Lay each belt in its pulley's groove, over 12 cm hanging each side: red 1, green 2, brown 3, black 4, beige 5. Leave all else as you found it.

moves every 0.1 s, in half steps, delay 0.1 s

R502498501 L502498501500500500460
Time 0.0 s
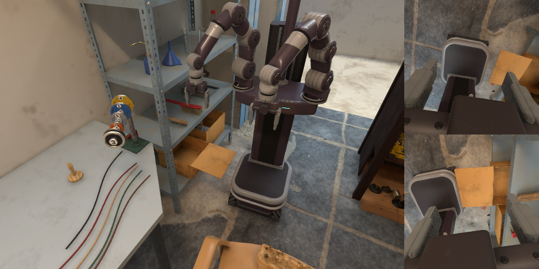C539 R488666514500600500408500538094e532565545 L560657459500600500408500540094e607567496

R513498493500498500500 L514498494500498500460
R527498483500494500500 L535496484500498500460
R545500469500490500500e512486490 L558496476500496500466e514498498
R563500461500486500500e515484488 L579496469500492500500e541488499
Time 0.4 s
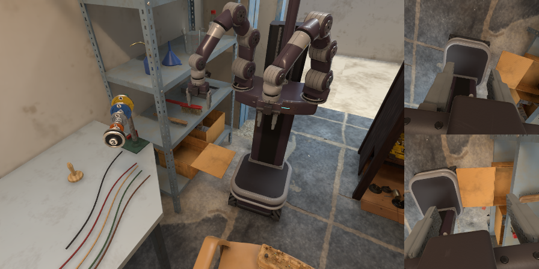C539 R491666511500600501407500535094e533564545 L565657457500600500408500538033e609566496

R574500457500484500500e527490492 L594494468499492502500e548484503
R585500458498482499500e529492492 L603494470500492500500e549484505
R592502462498480499500 L607494477499490497500e548484507
R595502469498480499500 L608494484499490497500
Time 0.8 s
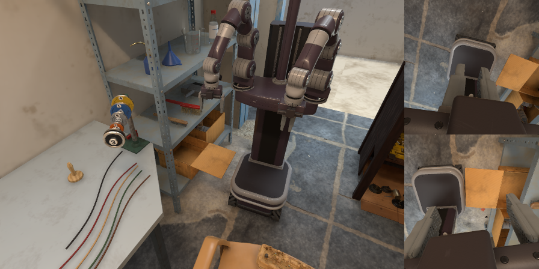C539 R508666502500600501403499523094e538562543 L586656450499600501405499532020e619563496

R597502478498480499500 L608494491498490499500
R598502486499480497500 L611492499498490499500
R599500493497478496500 L610492510499490497500
R598502502497478496500 L608494518500490496500
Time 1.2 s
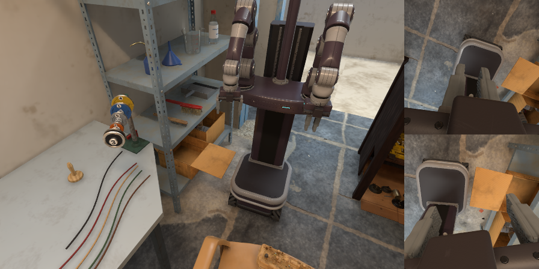C539 R529667497499600501400499508094e545561543 L609655448499600500403499525020e629560500

R598502511499478497500 L606494526499488497500
R596502519499478497500 L604494534501488498500
R587502523500480496500 L594492540502490496500
R575502525500482496500 L581492544500490496500
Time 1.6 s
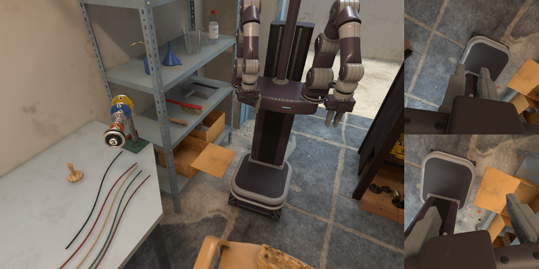C539 R551668499498600500400498491094e551560547 L632654454498600500401498517020e636558509

R560502527499484497500 L565494540499492497500
R548500525501486498500 L551496536501494498500
R531500518502490496500 L532498526502496496500
L512498511
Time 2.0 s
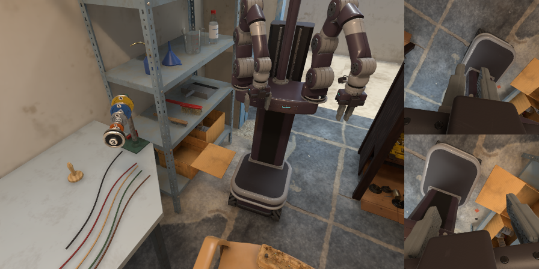C539 R563668505499600500402499480094e553559551 L645654462498600500401499511020e638557517

R502500501
hold
hold
R499496502 L500496500
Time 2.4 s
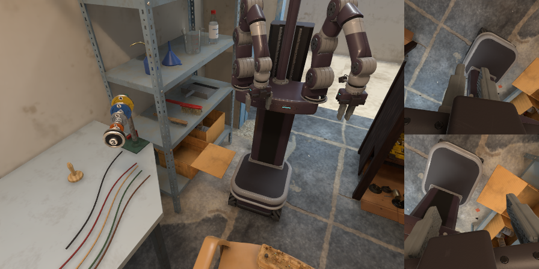C539 R564668505500600500402500479094e553559551 L646654463500600500401500511020e638557519

R499488502e500488500 L500488500e500488500
R500476500e501476498 L499476502e500476500
R500466500e501466498 L499466502e500464500
R499458502e499460502 L500456500e499460502
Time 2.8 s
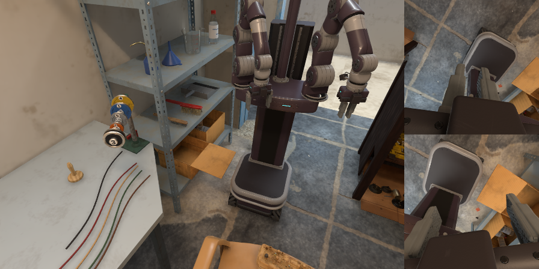C539 R564664505500600500402500479094e553557551 L646650463500600500401500511020e638554519

R500448500e498456508 L500448500e500458504
R500450500e499458506 L499450502e500458504
R499456502e500458500 L497456501e500458500
R499456502e500458500 L498456499e500458500
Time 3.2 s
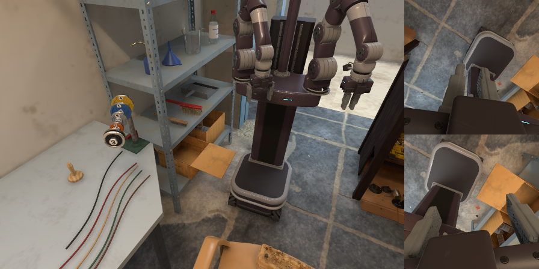C539 R564654505500600500402500479094e552548553 L646639463500600500401500511020e638545520

R500460500e501460498 L500460500e500458500
R500460500e501460498 L500460500e500460500
R500458500e500460500 L500458500e500460500
R497460501e501460498 L499460502e500460500
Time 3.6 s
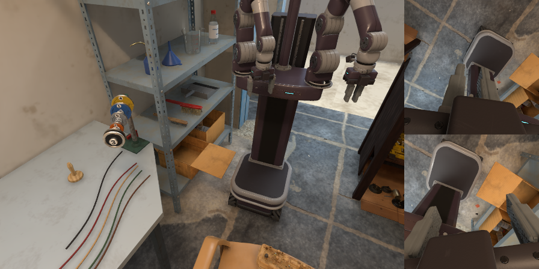C539 R564645505500600500402500479094e552538553 L646630463500600500401500511020e638536519

R497462501e501460498 L499460502e500460500
R500460500e500460500 L500458500e500460500
R500458500e500460500 L500458500e500460500
R500460500e500460500 L499462502e501460498
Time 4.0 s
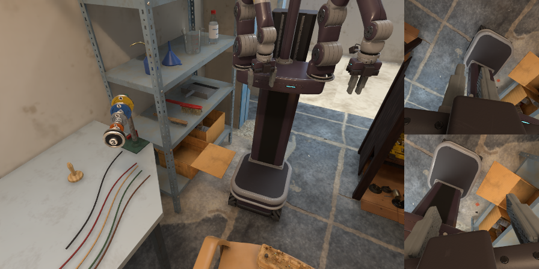C539 R564636505500600500402500479094e552529553 L646621463500600500401500511020e638527520

R499460502e500460500 L497460501e500460500
R499460502e500460500 L498460499e500460500
R499460502e500460500 L500460500e500460500
R500460500e501460498 L500460500e500460500
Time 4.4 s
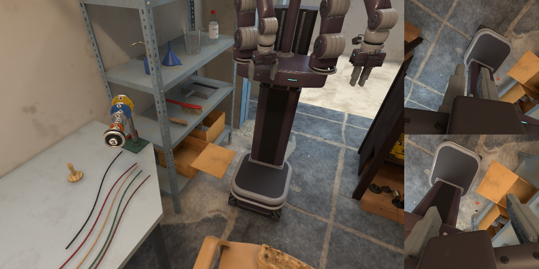C539 R564627505500600500402500479094e552521553 L646612463500600500401500511020e638518519

R500466500e501462494 L499464502e501460498
R500476500e503466490 L499474502e501464494
R500486500e501482494 Le501480494
L500496500
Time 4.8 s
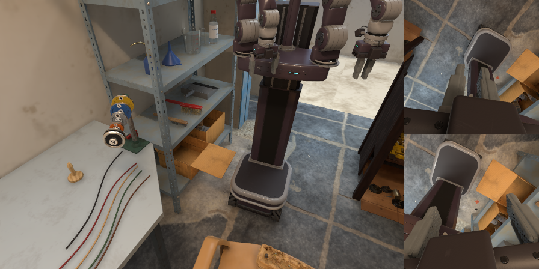C539 R564620505500600500402500479094e553512551 L646606463500600500401500511020e638510519

R497498501
hold
hold
hold
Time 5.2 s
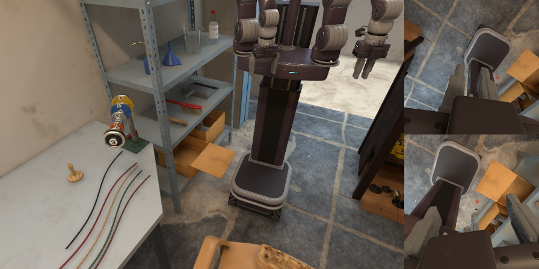C539 R564620505500600500402500479094e553512551 L646606463500600500401500511020e638509518

B501500498
B503501493
B506503486
B510505479
B514506472
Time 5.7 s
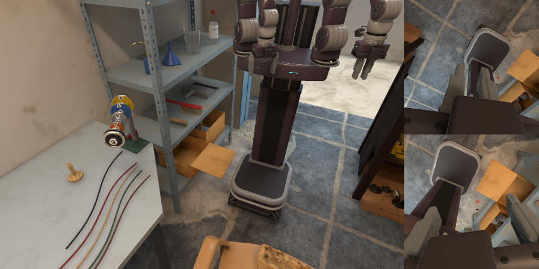C539 R562620505500600500402500481094e553512551 L644606461500600500401500513020e637509516

R500500496 B517506465
B519507459
B522509453
B525510447
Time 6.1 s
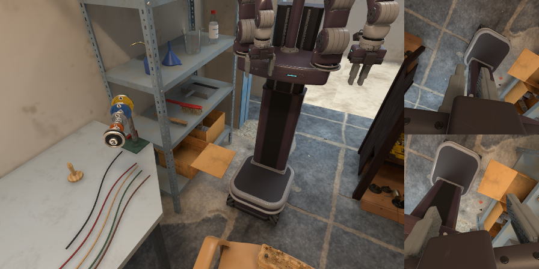C539 R557620501500600500400500492094e552512548 L634606449500600500403500523020e633509505

B528510441
B530511437
B532512433
B534512428
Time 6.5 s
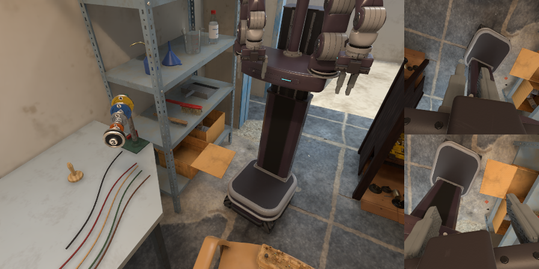C539 R548620497500600500400500509094e551512544 L614606432500600500408500540020e623509487

B536513425
B537514423
B538514421
B539513419
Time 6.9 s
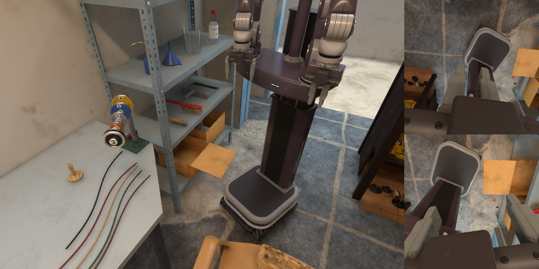C539 R535620493500600500405500532094e548512539 L584606415500600500420500560020e605509467

B539513418
B539514417
B539514418
B539514419
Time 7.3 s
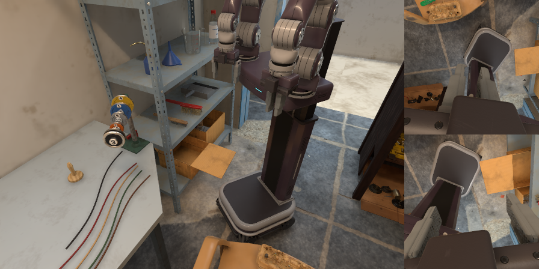C539 R519620494500600500416500555094e544512534 L547606406500600500438500578020e581509450

B538513420
B537513422
B536513425
B534512428
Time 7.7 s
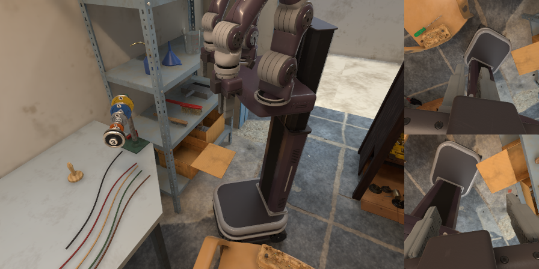C539 R505620497500600500432500574094e539512531 L510606405500600500459500591020e554509440

B532512432
B530511437
B528510442
B525510447
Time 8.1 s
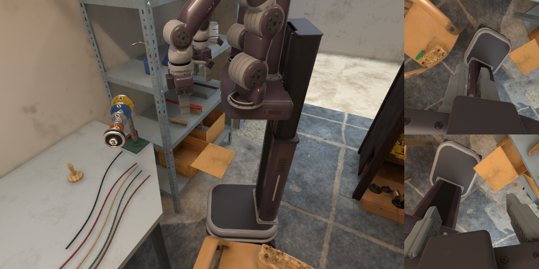C539 R494620504500600500449500586094e534512529 L480606412500600500479500598020e530509437

B522509452
B520508458
B517507465
B513505472
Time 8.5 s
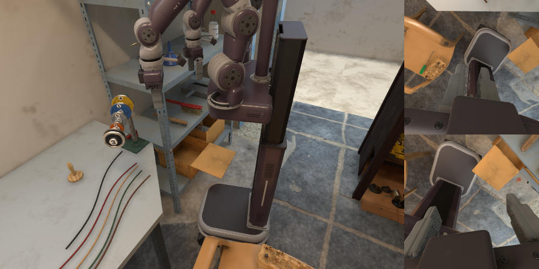C539 R486620509500600500463500593094e530512528 L459606421500600500494500600020e513509438

B510504478
B507503485
B504502492
hold
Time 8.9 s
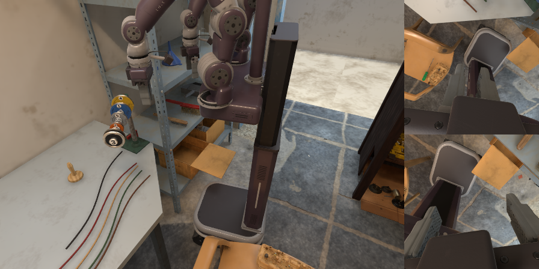C539 R483620512500600500469500595094e529512528 L450606426500600500501500600020e504509440

hold
hold
hold
hold
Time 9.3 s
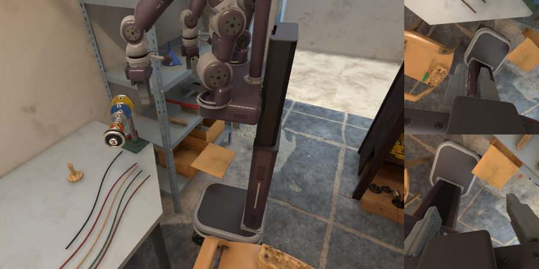C539 R484620512500600500470500595094e528512528 L450606427500600500501500600020e504509440

L483504498500492500500
L464510495500484500500
Re500502500 L444514491500478500500e435498486
Re500504500 L430518488499472502500e421502483
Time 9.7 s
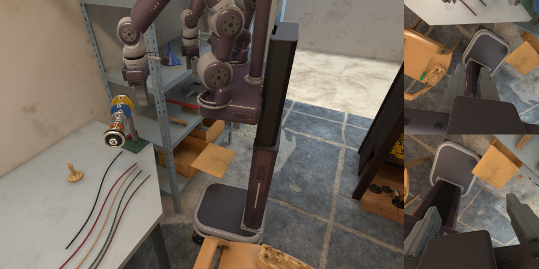C539 R484620513500600500470500595094e528512528 L446607426500600500495500600020e500510439

L421524488499468502500
L417528486499464502500
L418530484501464503500
L421534483501464503500
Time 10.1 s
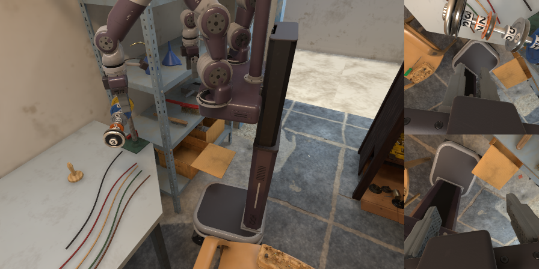C539 R483620513500600500470500595094e529512528 L429612423501600500472500596020e481512435

L422538484499464502500
L427540484499464502500
L431544485499464502500
L438548486499464502500
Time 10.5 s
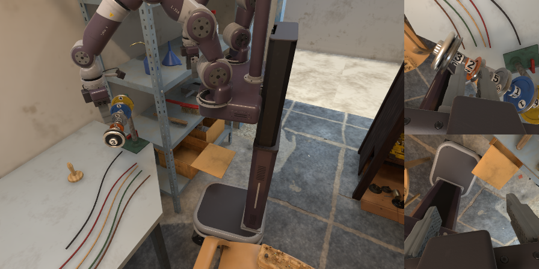C539 R483620512500600500470500595094e529512528 L411620419501600500447501585020e464521431

L445554485501464503500
L451558486500464504500
L460562486498464504500
L466566487499464502500
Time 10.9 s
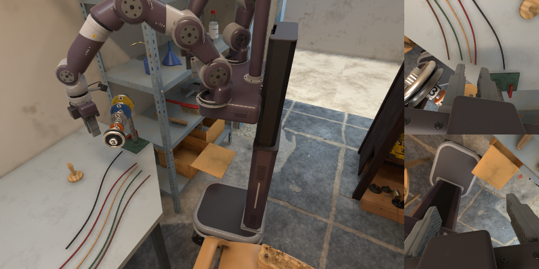C539 R483620512500600500470500595094e529512528 L398632416501600501426500567020e451533428

L472570488499462502500
L477574488499462502500
L480580487499464502500
L484584487498464504500
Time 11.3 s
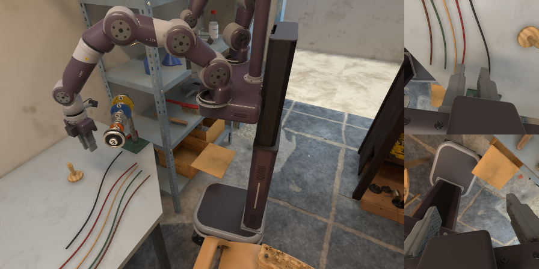C539 R483620512500600500470500595094e529512528 L391648413502600500410501544020e441546425

L489586487498464504500
L492588489499464502500
L494590490501464503500
L497590489500466504500
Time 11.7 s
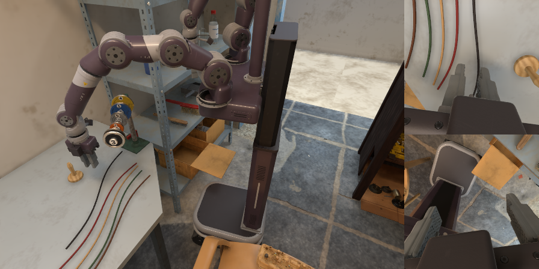C539 R483620512500600500470500595094e529512528 L388667410502600500402502517020e435562422

L498584490498472504500
L501574494499478502500
L500558496499484502500
L502542496498490504500
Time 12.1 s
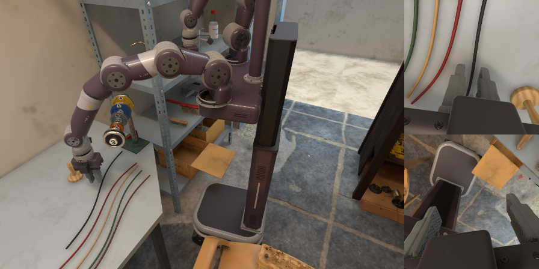C539 R483620512500600500470500595094e529512528 L387686408501600501400501496020e432579420

L503522499
hold
hold
hold
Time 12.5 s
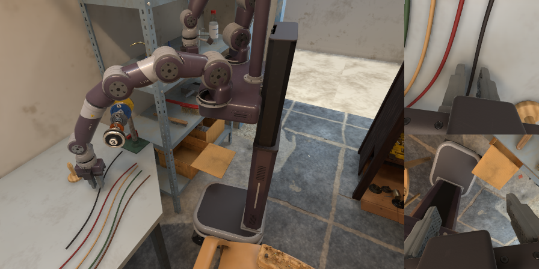C539 R483620512500600500470500595094e529512528 L387693408500600500400500491020e432585420

hold
hold
L502496501
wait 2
L504496502
hold
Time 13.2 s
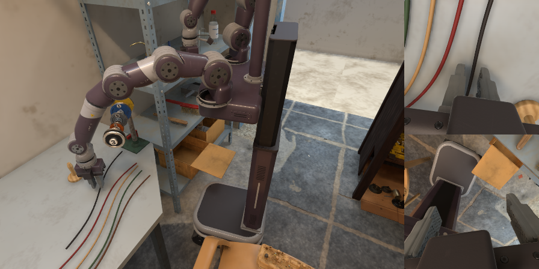C539 R483620512500600500470500595094e529512528 L386692408500600500400500491020e432584420

hold
L497510501
L493524501
L496528500
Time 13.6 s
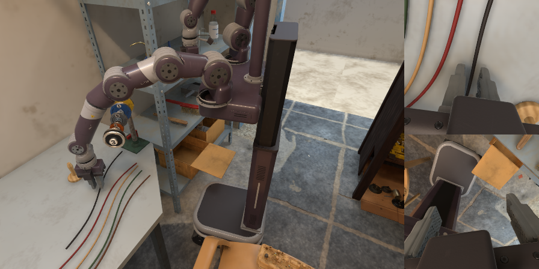C539 R483620512500600500470500595094e529512528 L386694408500600500400500491020e432585420

L500524500500500500500e496526498
Re500500500 L500518500e495518497
L504514502
L502508501
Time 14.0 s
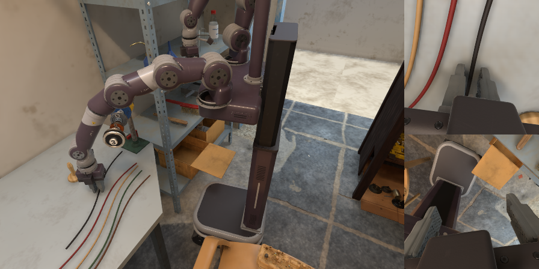C539 R483620512500600500470500595094e529512528 L385700408500600500400500491020e431592420

hold
L502500501
L502500501500500500479
hold
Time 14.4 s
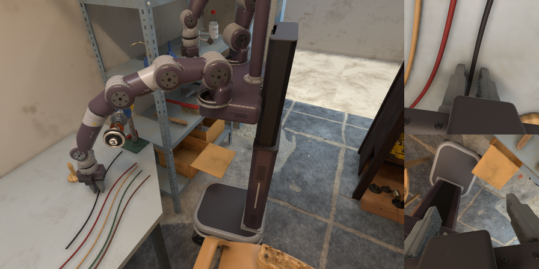C539 R483620513500600500470500595094e529512528 L385700408500600500400500491018e431593420

L502498501500500500505
hold
hold
hold
hold
